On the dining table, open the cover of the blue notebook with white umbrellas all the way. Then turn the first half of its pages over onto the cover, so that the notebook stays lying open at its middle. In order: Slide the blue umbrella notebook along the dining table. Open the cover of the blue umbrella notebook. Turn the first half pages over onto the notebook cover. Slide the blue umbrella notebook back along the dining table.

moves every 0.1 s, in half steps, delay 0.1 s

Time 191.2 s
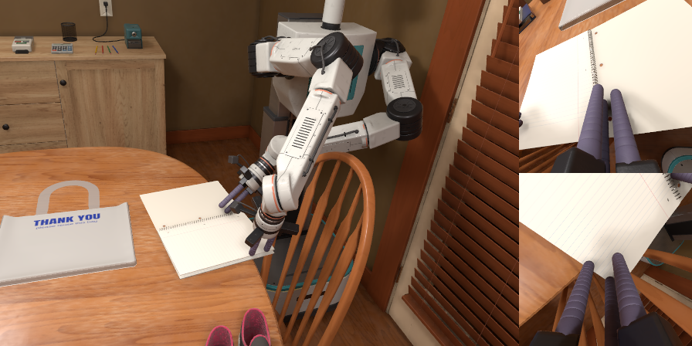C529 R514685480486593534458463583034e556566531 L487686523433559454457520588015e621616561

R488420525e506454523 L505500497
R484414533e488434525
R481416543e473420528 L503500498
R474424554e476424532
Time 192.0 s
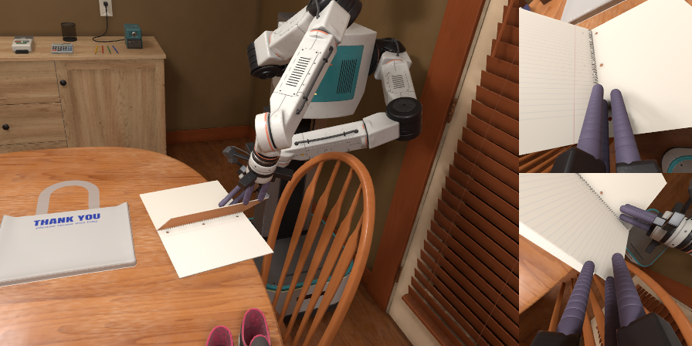C529 R506654495486593534458463583033e551537545 L487686523433558453457520588015e621616561

hold
L503500500
hold
R501496504
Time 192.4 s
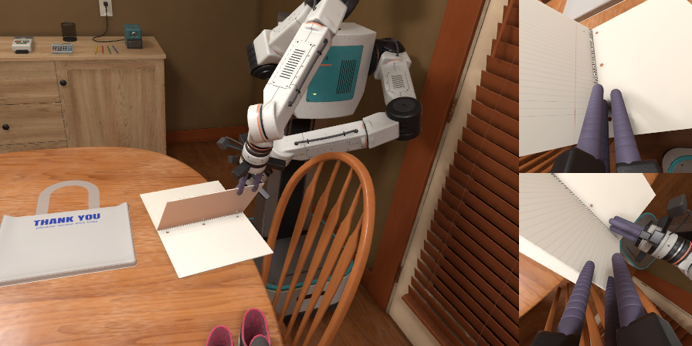C529 R503653501486593535458462583033e551534547 L487686523434558453456521588015e621616561

R500494507499500498500 L502498503
R494490519492502489500 L514492512
R487484534484504477500 L525484526
R480478545481504472500 L542482536
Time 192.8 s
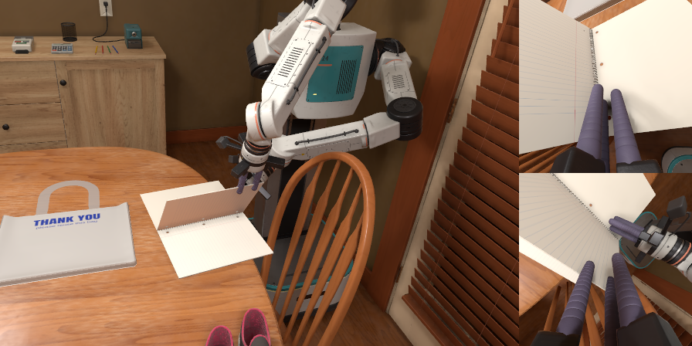C529 R502652503489594533457466584033e549531549 L488686524434559453456521588016e622616561

R480476548481504472500 L558488545
R480480548481504472500 L567496544
R479484546481502472500 L566500542
R477488548482500471500 L554502533
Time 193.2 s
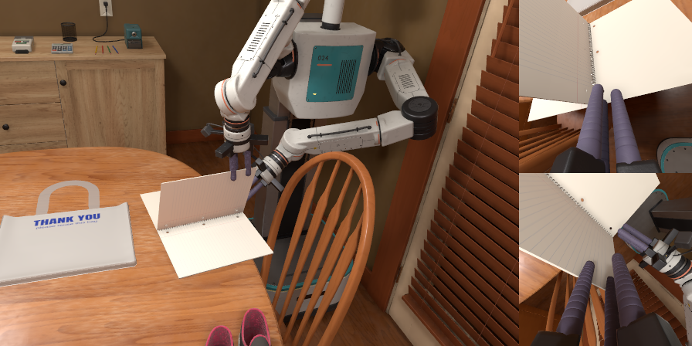C529 R498648512511598519455488589033e532517558 L499683533434558453456521587016e635615561

R478490549482500471500e401466537 L539502524
R478496552481500472500e409478534 L519502513
R478500552482498474500e425488525
R478504549482498474500e438500512
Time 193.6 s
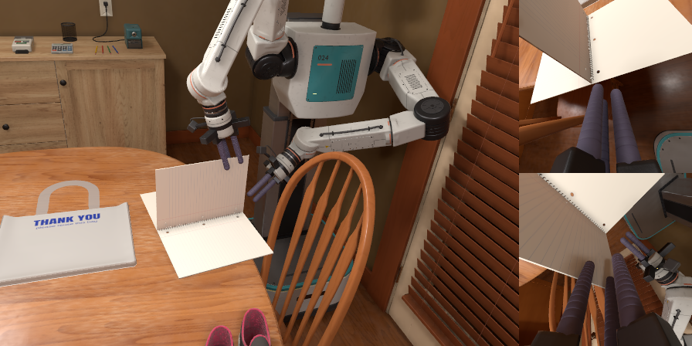C529 R493646523532595504455511589033e511509568 L508684538434558453456521588016e643615562

R480506548480496475500e444506500 L503498500
R480510548480496478500e443512491
R480514548480496478500e440518483
R480518548480496478500e436528474
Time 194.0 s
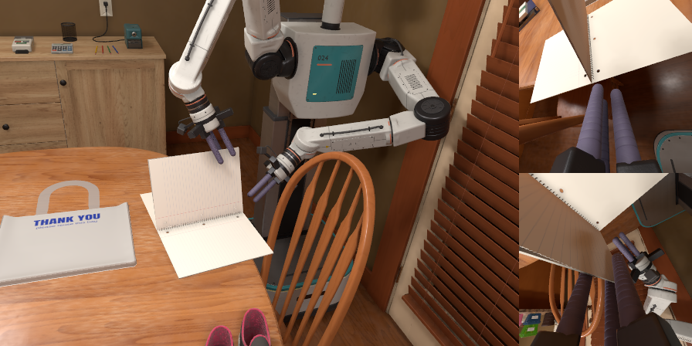C529 R488648533550586491457533584033e497509570 L508684538434559453456521588016e643615562

R478522549481496479500e440536463
R471530557488496489500e463544443
R467540564e471550437
R469554563e452552453
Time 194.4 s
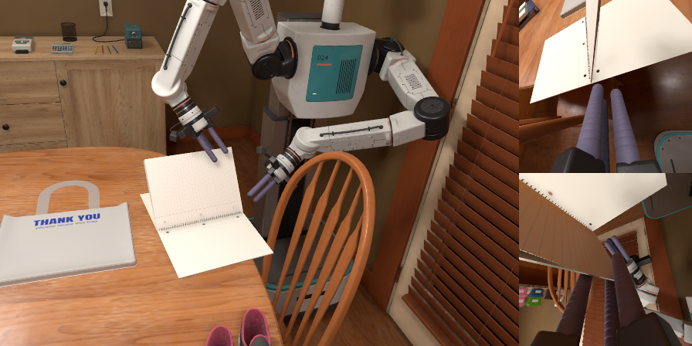C529 R482654544562576482461550577033e485516562 L508684538434559453456521588016e643615562

R472564561e431558468
R474568554500500500500e426560478
R478568545e430560483
R485562535
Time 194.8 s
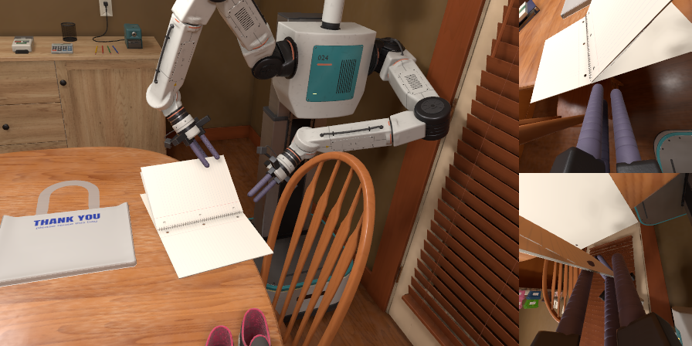C529 R476667557562576482461551577033e471528554 L508684538434559453456521588016e643615562

R491552526
R494542519
R496534515
R495528513
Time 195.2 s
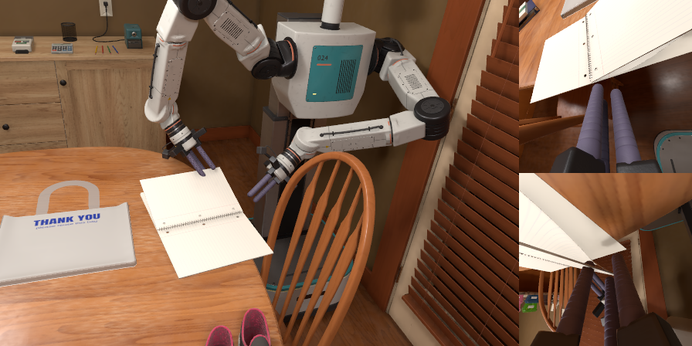C529 R473680563562576482461550577033e460539553 L508684538434559453456521588016e643615562

R495522513
R495512513
R495502513
R493498515
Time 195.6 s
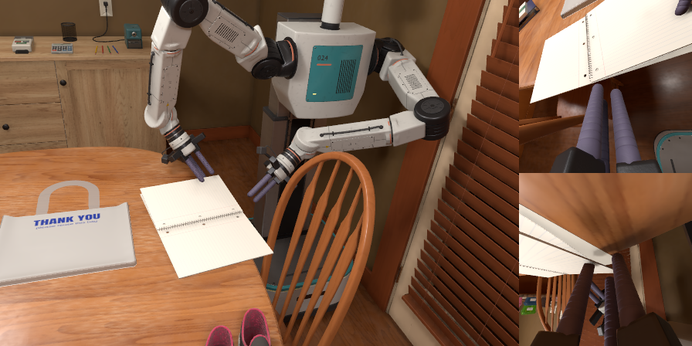C529 R472685565562576482461550577033e455544553 L508684538434559453456521588016e643615562

R493498517
R492496520
R492494520
hold
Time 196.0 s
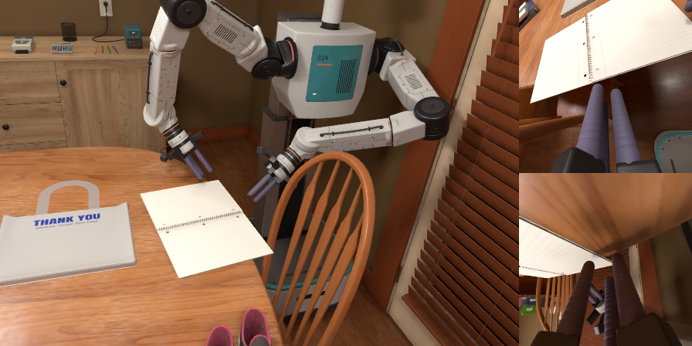C529 R470685569562576482461550577033e454545554 L508684538434559453456521588016e643615562

hold
hold
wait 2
R501498504
hold
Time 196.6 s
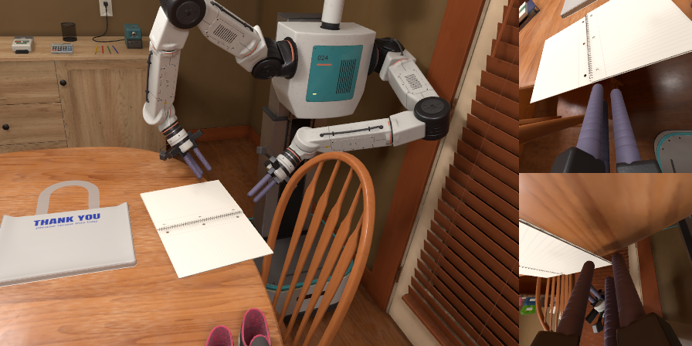C529 R469685570562576482461550577033e454545554 L508684538434559453456521588016e643615562

hold
hold
hold
hold
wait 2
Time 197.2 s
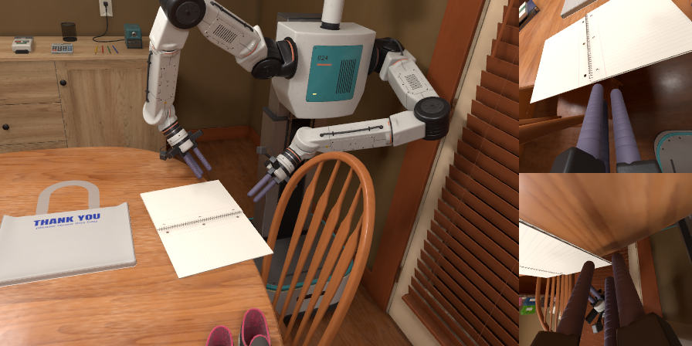C529 R469685570562576482461550577033e454545554 L508684538434559453456521588016e643615562

hold
hold
hold
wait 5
R501498502
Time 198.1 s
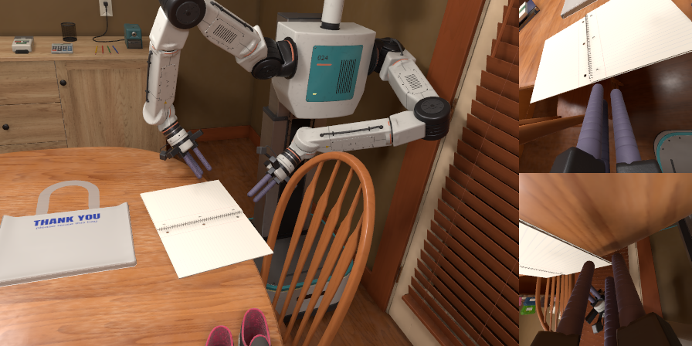C529 R469685570562576482461550577033e454545554 L508684538434559453456521588016e643615562

hold
hold
hold
hold
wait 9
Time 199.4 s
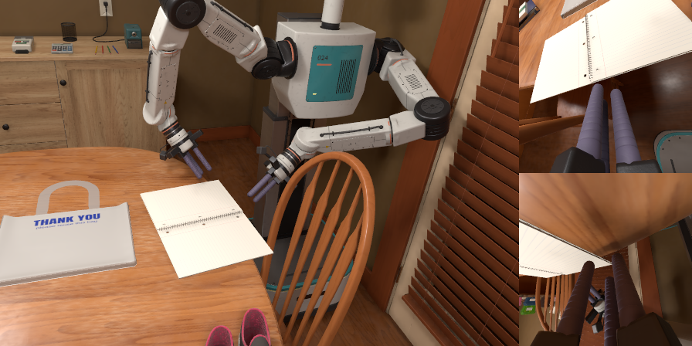C529 R469685570562576482461550577033e454545554 L508684538434559453456521588016e643615562

hold
hold
hold
hold
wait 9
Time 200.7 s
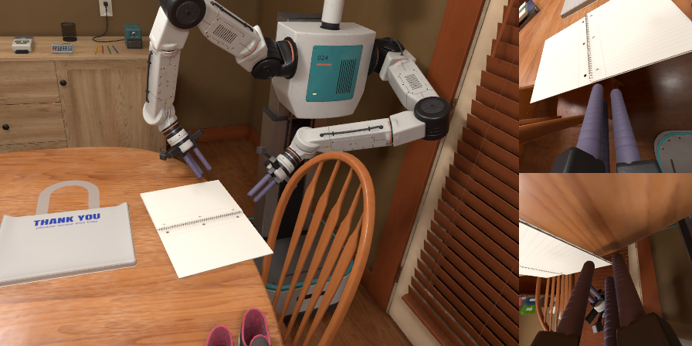C529 R469685570562576482461550577033e454545554 L508684538434559453456521588016e643615562

hold
hold
hold
hold
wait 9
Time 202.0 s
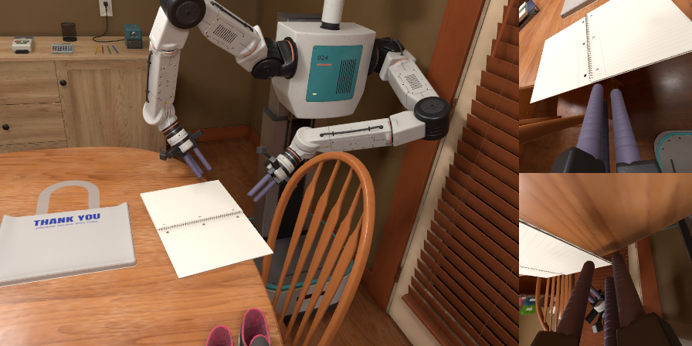C529 R469685570562576482461550577033e454545554 L508684538434559453456521588016e643615562

hold
hold
hold
hold
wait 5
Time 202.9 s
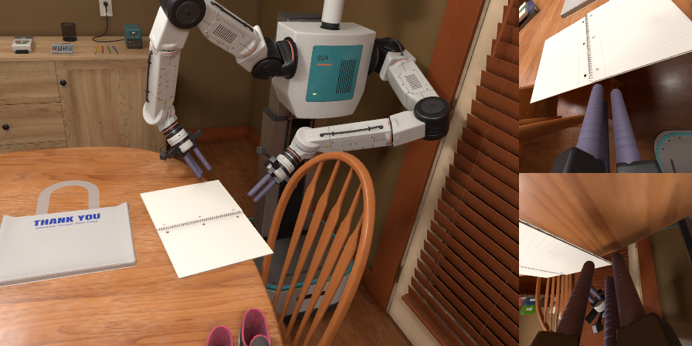C529 R469685570562576482461550577033e454545554 L508684538434559453456521588016e643615562

hold
hold
hold
hold
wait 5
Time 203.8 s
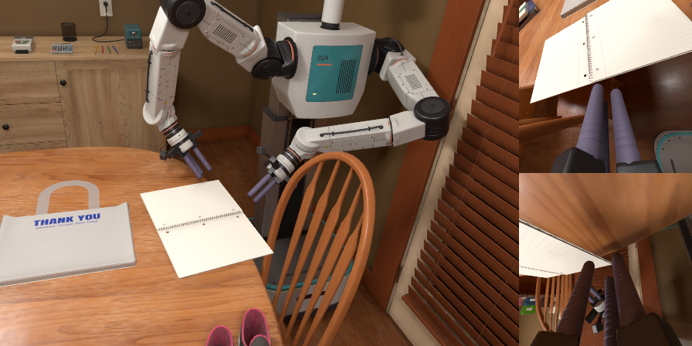C529 R469685570562576482461550577033e454545554 L508684538434559453456521588016e643615562

hold
hold
hold
hold
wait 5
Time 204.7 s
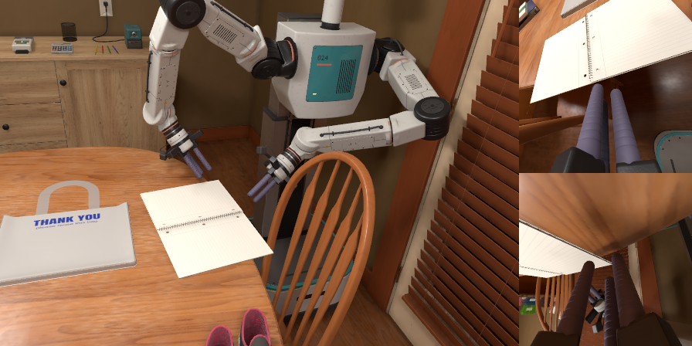C529 R469685570562576482461550577033e454545554 L508684538434559453456521588016e643615562

hold
hold
hold
hold
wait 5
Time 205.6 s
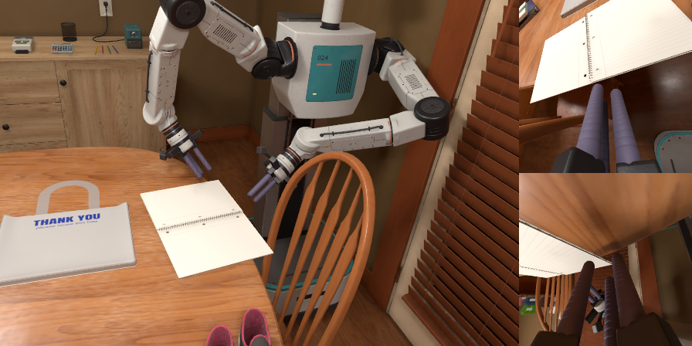C529 R469685570562576482461550577033e454545554 L508684538434559453456521588016e643615562

hold
hold
hold
hold
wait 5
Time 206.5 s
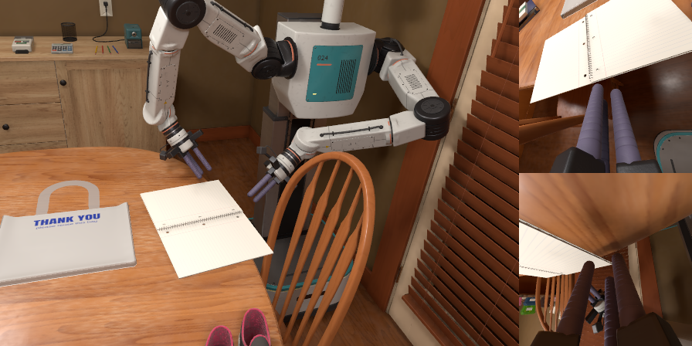C529 R469685570562576482461550577033e454545554 L508684538434559453456521588016e643615562

hold
hold
hold
hold
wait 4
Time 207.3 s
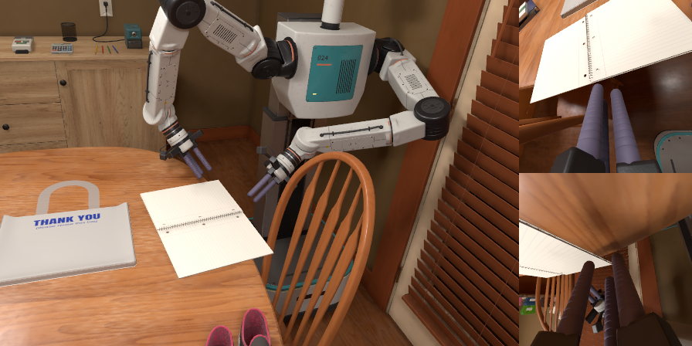C529 R469685570562576482461550577033e454545554 L508684538434559453456521588016e643615562

hold
hold
hold
hold
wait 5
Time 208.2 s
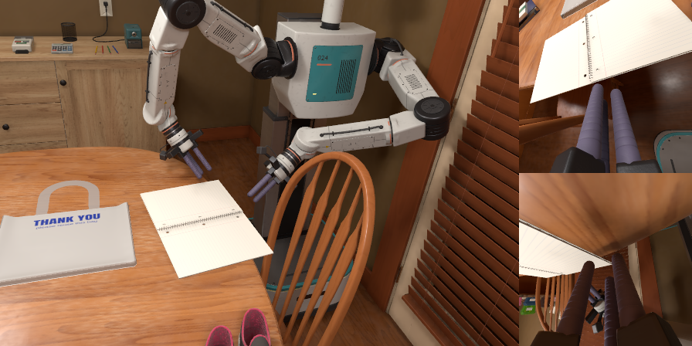C529 R469685570562576482461550577033e454545554 L508684538434559453456521588016e643615562

R501482484499502506506e526480492 L505492507
R504464463499506513512e552454491 L510484510
R511460436499506516500e566442493 L516476516
R520466413498506514516e568446496 L518474522
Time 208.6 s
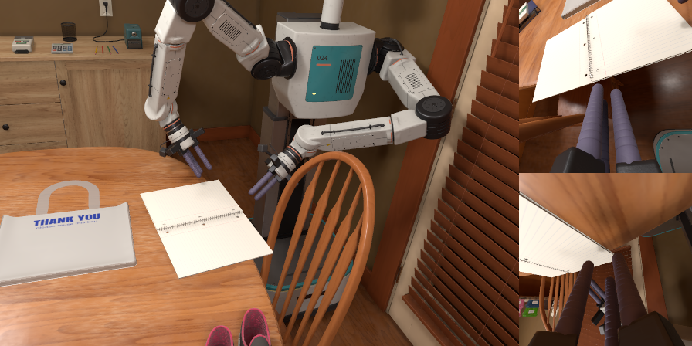C529 R470680564557580480460548578044e459540553 L509682539434559453456521587016e644614562

R522476402498506514500e565456496 L514476524
R522482399499506513506e560464495 L511476526
R523488396498506514500e555474491 L509478530
R526494397498508514506e551482489 L509480530
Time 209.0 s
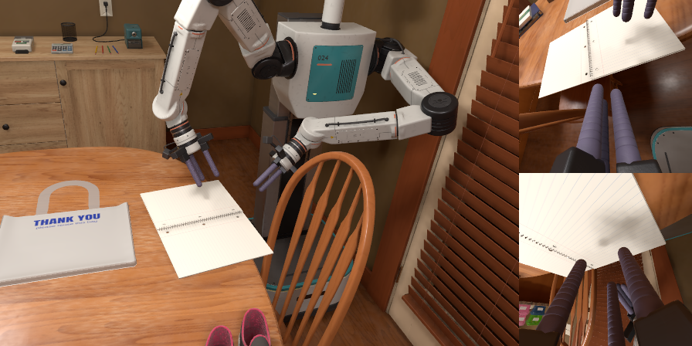C529 R474676542547585478458544580057e474529552 L512677544434559453456521588016e647611562

R528496397496508512500e549490486 L508484526
R527498398496506512506e549496483 L507488520
R527502398496506515500e548502478
R530506399496506515500e549508473
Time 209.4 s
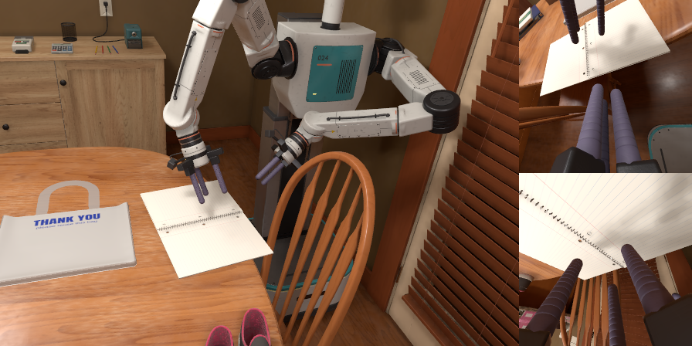C529 R480676519537589474458541581069e486526549 L514674549434559453456521588016e649609562

R531510401498506514500e549514468 L500498503
R532512399498506514500e552522466
R535518403496506515500e554528462
R536524412496506515500e553534461
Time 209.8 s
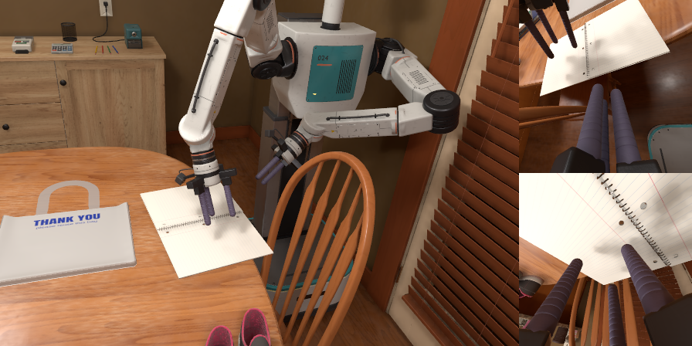C529 R487679496526592472457537583069e498529542 L514674549434559453456521588016e648609562

R531526432498508514500e546534465
R524528457496506512500e538530474
R512526482496504508500e515526480
R503524498
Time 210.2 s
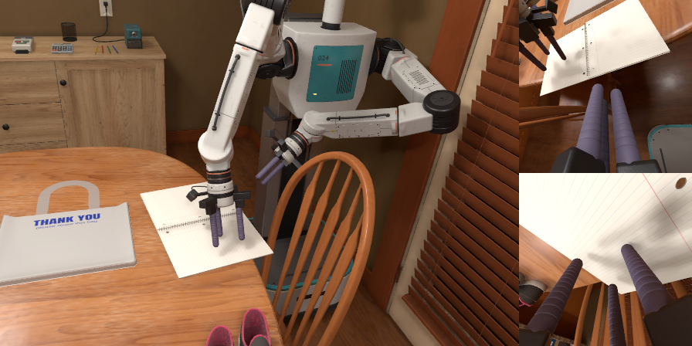C529 R493685483516594470457534584069e509535535 L514674549434559453456521588016e648609562

R498518501
R499514498
R502514479500502500500
R505514455497506500500
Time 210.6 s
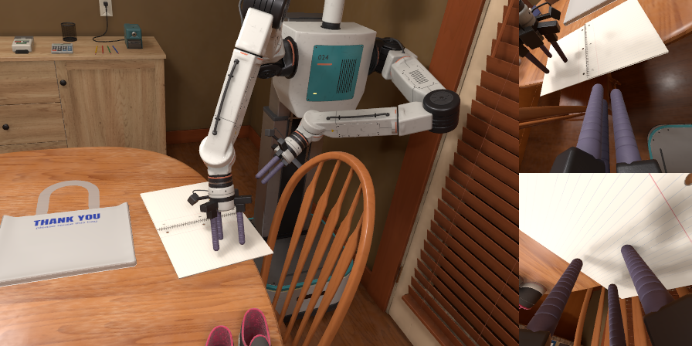C529 R493688483515594470458534584069e508538533 L514674549434558453456521587016e648609562

R506512432494508499500
R506512421493510497500e508534477
R505512413492510499500e510538476
R504512414492510499500e506540477
